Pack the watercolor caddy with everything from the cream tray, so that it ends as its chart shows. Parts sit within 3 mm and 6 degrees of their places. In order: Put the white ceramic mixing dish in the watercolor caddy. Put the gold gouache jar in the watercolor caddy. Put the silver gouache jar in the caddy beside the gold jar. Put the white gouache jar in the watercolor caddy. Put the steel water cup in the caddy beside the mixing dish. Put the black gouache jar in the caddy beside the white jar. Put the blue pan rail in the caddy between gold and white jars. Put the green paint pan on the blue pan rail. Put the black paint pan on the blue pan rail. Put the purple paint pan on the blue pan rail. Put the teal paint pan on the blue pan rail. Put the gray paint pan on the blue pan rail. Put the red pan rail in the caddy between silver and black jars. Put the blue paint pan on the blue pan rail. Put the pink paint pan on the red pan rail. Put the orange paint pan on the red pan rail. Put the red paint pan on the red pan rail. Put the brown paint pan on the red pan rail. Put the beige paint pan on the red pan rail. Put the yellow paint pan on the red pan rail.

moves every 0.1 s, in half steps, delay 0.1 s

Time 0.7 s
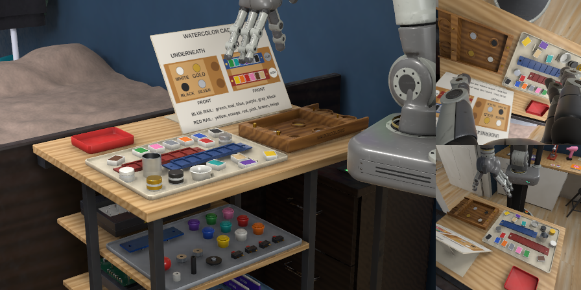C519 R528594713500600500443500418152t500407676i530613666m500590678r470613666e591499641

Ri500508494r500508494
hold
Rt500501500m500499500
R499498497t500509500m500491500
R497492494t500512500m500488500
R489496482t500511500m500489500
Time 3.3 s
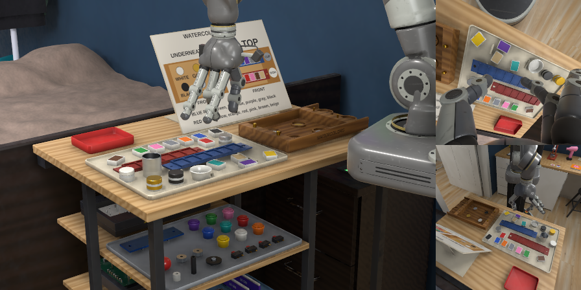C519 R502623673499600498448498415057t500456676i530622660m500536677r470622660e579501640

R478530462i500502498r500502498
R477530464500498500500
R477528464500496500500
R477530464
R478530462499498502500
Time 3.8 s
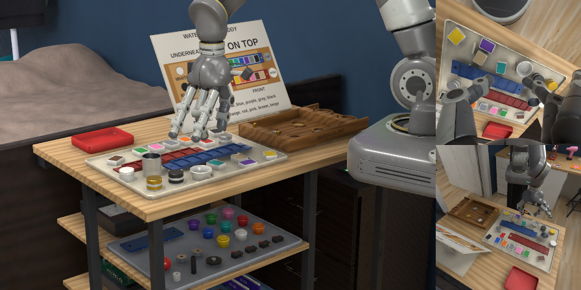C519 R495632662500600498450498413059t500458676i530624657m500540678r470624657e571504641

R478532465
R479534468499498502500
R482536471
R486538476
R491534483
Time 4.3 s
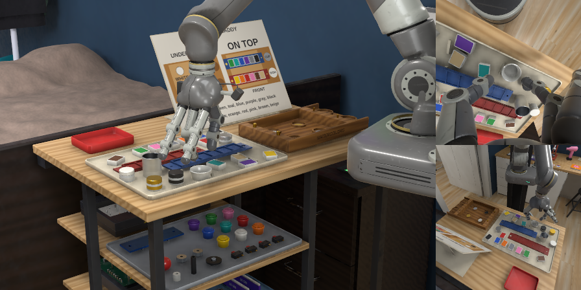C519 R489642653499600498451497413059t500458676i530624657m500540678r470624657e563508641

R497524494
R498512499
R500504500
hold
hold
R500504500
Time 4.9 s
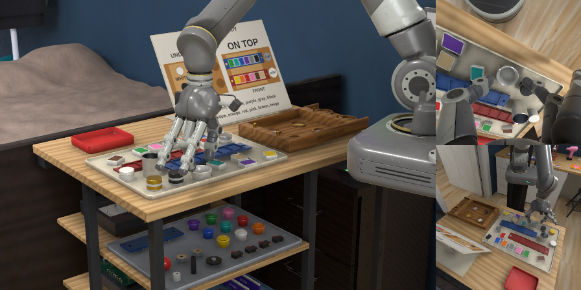C519 R488645652499600498451497413059t500458676i530624657m500540678r470624657e561510642

R500510500
R499520502
R499524502
R500520500
R500512500
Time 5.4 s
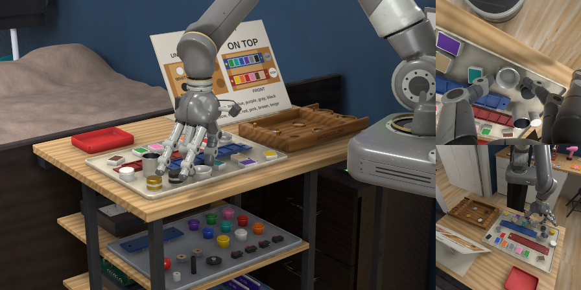C519 R488650653499600497451497413059t500458676i530624657m500540678r470624657e558511643

R500506500
hold
hold
hold
Rt500505500m500495500
hold
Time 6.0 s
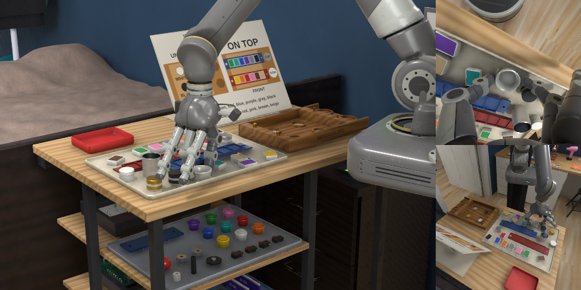C519 R488651652499600497451497413057t500458676i530624657m500539678r470624657e558512643

Rt500505500m500495500
Rt500505500m500495500
Rt500501500m500497500
Rt500503499i500496504m500495499r500496504
R502492501i500493506r500493506
R502478501t500504499i500493506m500494498r500493506
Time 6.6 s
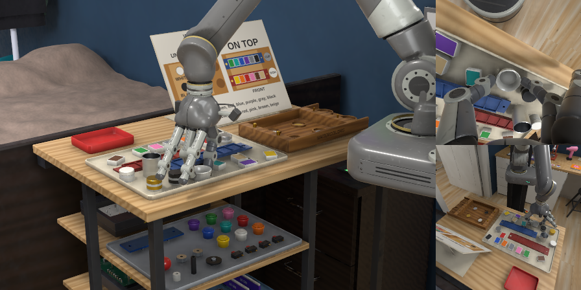C519 R488651652499600497451497413050t500462676i530623659m500535678r470623659e558512643

R502454501
R504428505i500496503m500495499r500496503
R522426522500508500500
R551450549500520500500
R571476569498528499500i500497502r500497502
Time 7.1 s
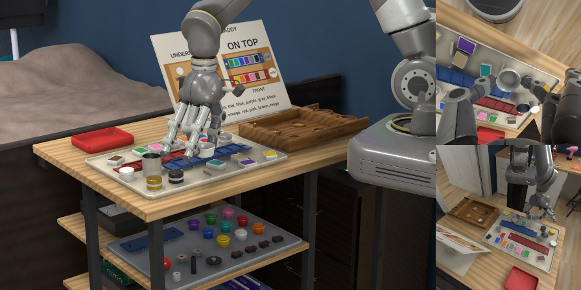C519 R494635658498600498445497416049t500462676i530615665m500535678r470615665e571504640

R578492578498532499500
R578498578501532498500
R579500576501530498500i500497502r500497502
R579500576501532498500
R578500578501532498500
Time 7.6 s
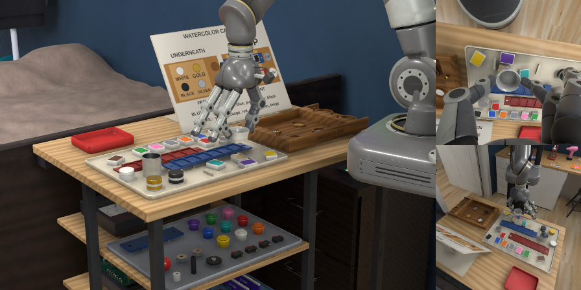C519 R514634677497600498425497434049t500462676i530612667m500535678r470612667e580501641

R578498578500530500500
R579500576500530500500
R579500576501532498500
R577500575501532498500
R576498577501530498500
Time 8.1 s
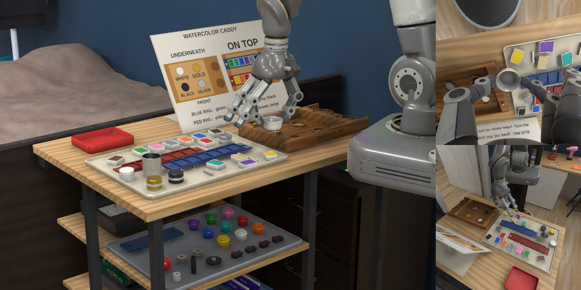C519 R538634700497600499407496463049t500462676i530611668m500535678r470611668e588500644

R578498578501530498500
R579500576500532500500
R579500576500532500500
R579500576501530498500
R578500578501530498500
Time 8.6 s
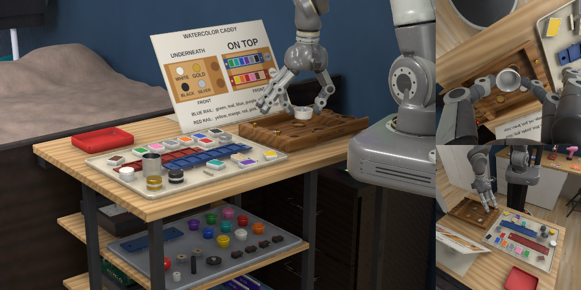C519 R558634720496600499401496490049t500462676i530611668m500535678r470611668e591501650

R578500578501530498500
R579500576501530498500
R577500575500532500500
R577500575500532500500
R572512572503528499500
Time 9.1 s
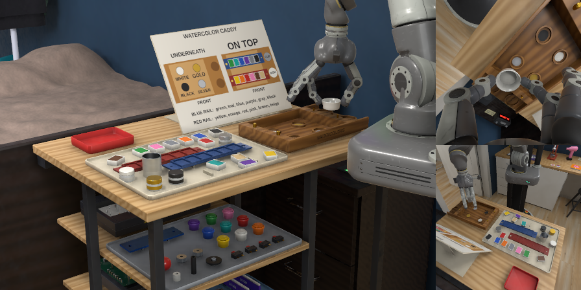C519 R582634743497600500403497522049t500462676i530611668m500535678r470611668e593506664

R561532559503524499500e494530552
R540542539501516498500
R515540518
R503526504
R499510497
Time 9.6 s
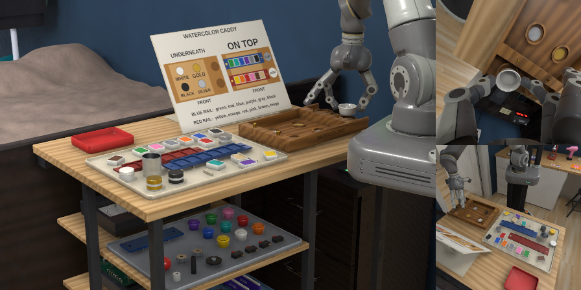C519 R592643752497600500406498534049t500462676i530611668m500535678r470611668e592513674

R499502497502500501500
hold
hold
R501502498
R501506498
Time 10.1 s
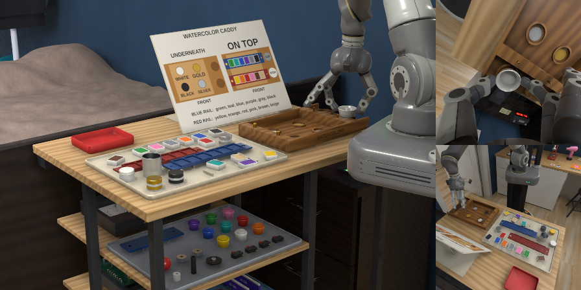C519 R592644752497600501406497534049t500462676i530611668m500535678r470611668e592512674

R501510498
R498510499
R498510499
R500510500
hold
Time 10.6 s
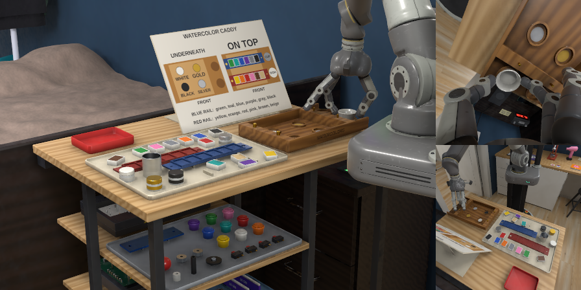C519 R592646752497600501406497534049t500462676i530611668m500535678r470611668e592513676

R500502500
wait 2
Rt500502500m500497500
R500498500t500501500m500500501
R500496500t500498500m500502500
R500494500t500497500m500503500
R500486500m500502499
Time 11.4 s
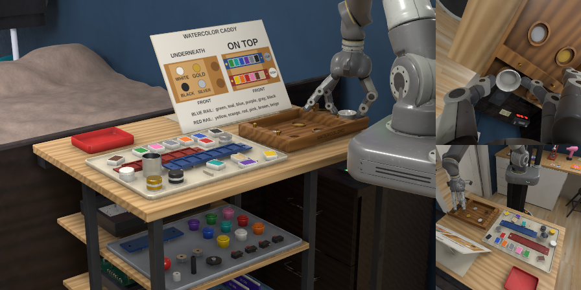C519 R592646752497600501406497534052t500461676i530611668m500537679r470611668e592513675

R497474496
R480462482i500505496r500505496
R460456464i500509493m500501500r500509493
R440470444i500511492r500511492
R424488430i500509493r500509493
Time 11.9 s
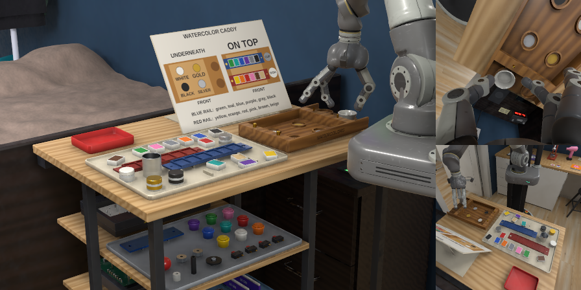C519 R585637746497600502406497534056t500459676i530617663m500538678r470616663e591507665

R419498427498498499500
R417498426i500502498r500502498
R417498426i500503497r500504497
R419500427500498500500i500505496
R419500427r500503497
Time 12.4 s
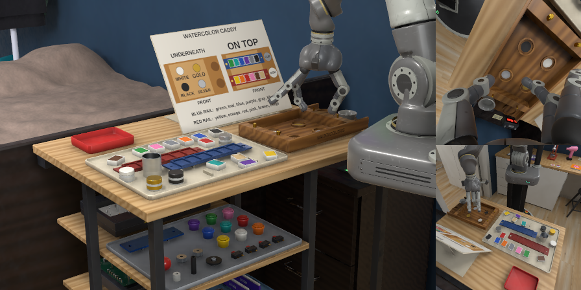C519 R563637726497600501406497533056t500459676i530621660m500539678r470623659e587503653

R419498427i500503497
R418498425
R418500425499498502500
R419500427
R419498427
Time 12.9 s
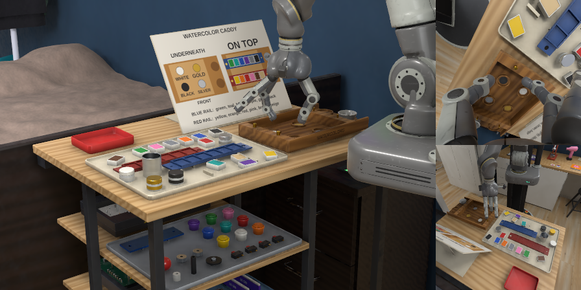C519 R540637705497600502405497532056t500459676i530625657m500539678r470625657e584501644

R419498427
R417500426
R419500427499498502500
R419500427
R420500426
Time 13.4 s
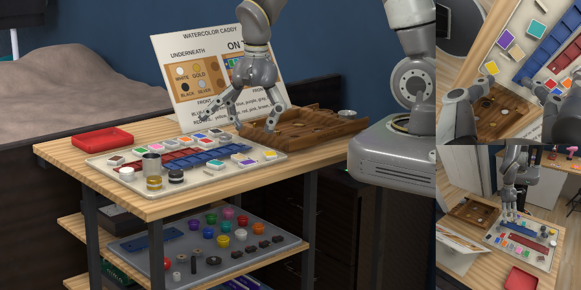C519 R519636687497600501405497532056t500459676i530625657m500539678r470625657e579502640

R419498427500498500500
R419498427
R418500425499498502500
R419500427
R419498427
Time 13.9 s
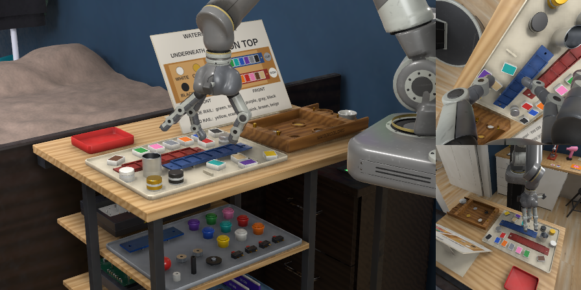C519 R496636667497600501405497531056t500459676i530625657m500539678r470625657e569505636

R419498427
R419500427499498502500
R419502427
R421506428e449530469
R433522440e449532472
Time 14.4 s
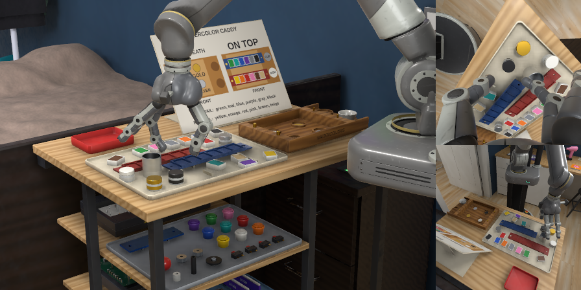C519 R471636645497600501405497530056t500459676i530625657m500539678r470625657e552513629

R450536454e454532484
R473538478e471524495
R494530494
R502516501
hold
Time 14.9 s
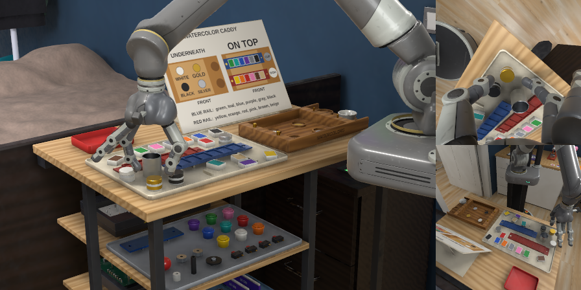C519 R462644636497600501405497530056t500459676i530625657m500539678r470625657e545519626

R502500501500498500500
hold
hold
R500504500t500504500m500496500
R500510500t500505500m500495500
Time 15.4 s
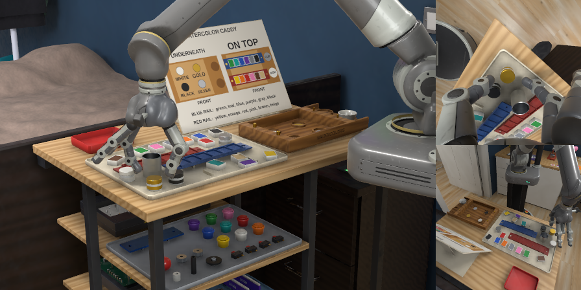C519 R462645636497600501404496529056t500459676i530625657m500539678r470625657e545519627

R502520501
R502524501t500505500m500495500
R500520500t500503499i500498502m500496499r500498502
R500512500t500503500i500500501m500498500r500500501
Rt500503500i500498502m500497500r500498502
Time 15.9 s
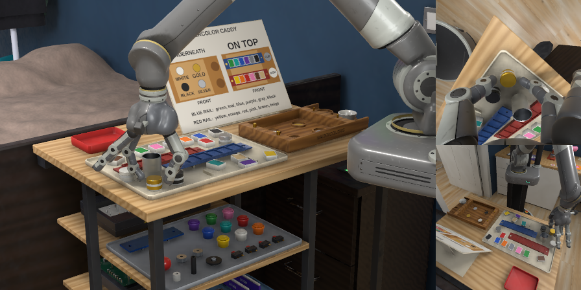C519 R462650637497600501404497529044t500465676i530625657m500532678r470625657e543521627

Rt500499500i500500499m500501500r500500499
Rt500502500i500499501m500496500r500499501
Rt500499500i500503497m500501500r500503497
R500500500t500504500i500504497m500497500r500504497
Rt500504500m500496500
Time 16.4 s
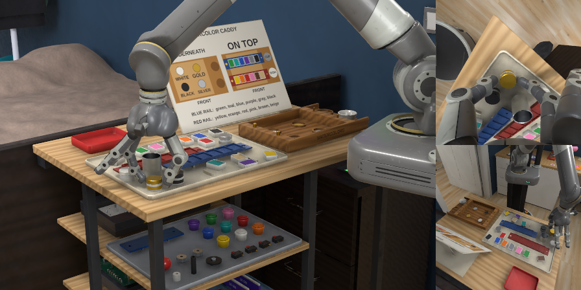C519 R462650637497600501404497529040t500467676i530622659m500530678r470622659e542521627

Rt500504500
Rt500504500m500496500
Rt500504500m500496500
Rt500501500m500499500
R500496500i500496504m500497499r500496504
R500482500t500502499i500493506m500496499r500493505
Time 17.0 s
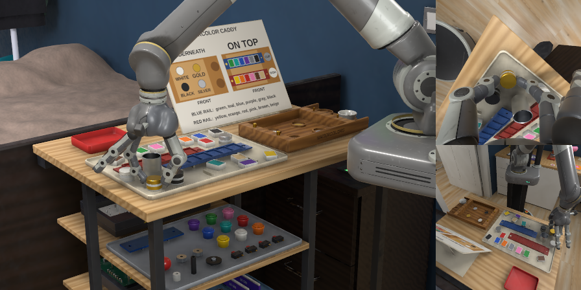C519 R462650637497600501404497529032t500471676i530625657m500527678r470625657e542521627

R501464503r500493506
R512442516i500496503
R525430532i500497503r500495504
R547450556i500496503r500496503
R563480576
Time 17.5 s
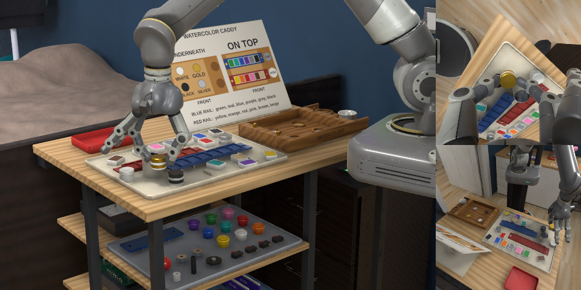C519 R466637641496600501404496529032t500471676i530617663m500526678r470616664e549515628

R569496586i500499501r500498501
R569498586i500499501
R570498585
R570500585i500502498
R570500585
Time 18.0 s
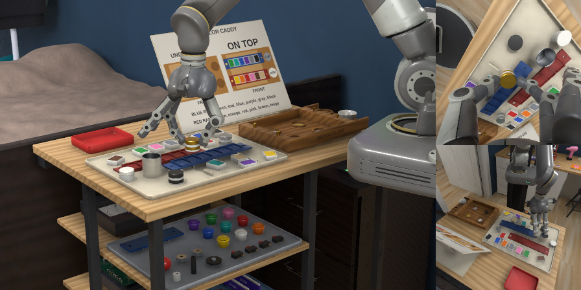C519 R485636665496600501404496529032t500471676i530614666m500526678r470613666e561508635

R569498586i500502499
R570498585i500498501
R570500585
R570500585
R569500586i500499501
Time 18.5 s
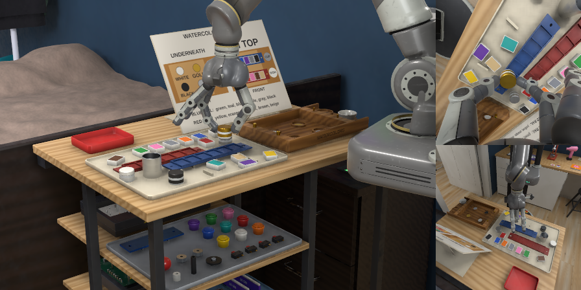C519 R507636691496600501404496529032t500471676i530614665m500526678r470613666e572505644

R567498585
R570498585
R570500585
R570500585
R570500585
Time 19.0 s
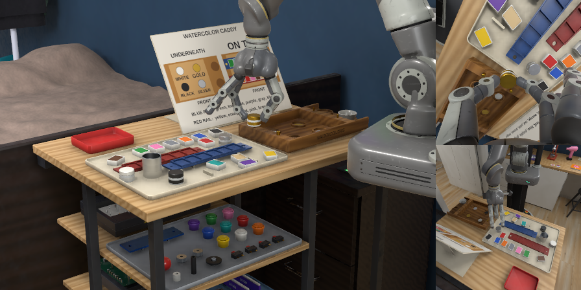C519 R526635714496600501404496529032t500471676i530613666m500526678r470613666e577506652

R569498586
R569498586503502499500
R570500585
R568500584
R568504584
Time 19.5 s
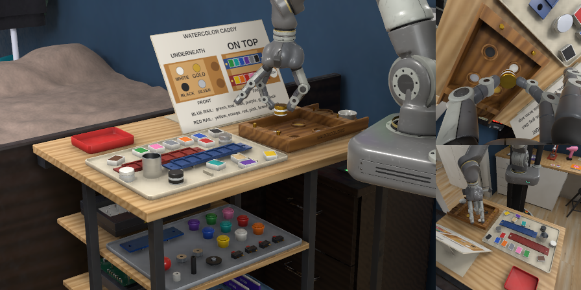C519 R546635738497600501405496530032t500471676i530613666m500526678r470613666e581509663

R561522575500500500500
R549540560
R527546533
R508540511
R498522499
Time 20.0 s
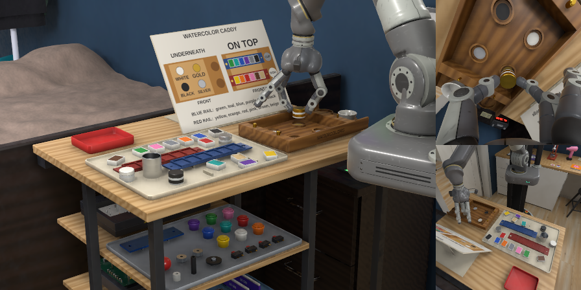C519 R557644751497600501405497530032t500471676i530613666m500526678r470613666e582515674

hold
hold
hold
R501502498
R501506498
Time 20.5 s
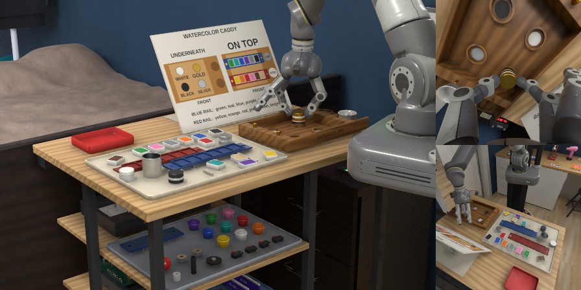C519 R557646751497600501405497529032t500471676i530613666m500526678r470613666e581516675

R501510498
R500510500
R500510500
R500510500
hold
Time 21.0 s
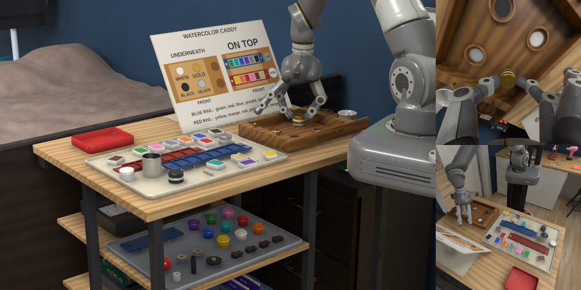C519 R557649751497600501405497530032t500471676i530613666m500526678r470613666e581517676

R500502500
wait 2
Rt500501500m500498500
R500498500t500501500m500499500
R500496500t500498500m500502500
R500494500t500497500m500503500
R500482500t500496500m500503500
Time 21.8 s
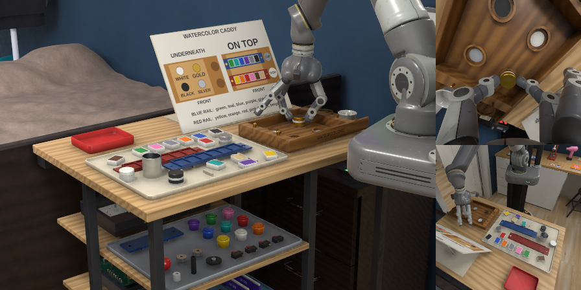C519 R557649751497600501405496530033t500470676i530613666m500527678r470613666e581517676

R495470497i500503498m500503500r500503498
R476456482i500507495m500503500r500507495
R452452466i500508493r500509493
R432466450i500507494r500508494e478482458
R417484440i500505495r500505496
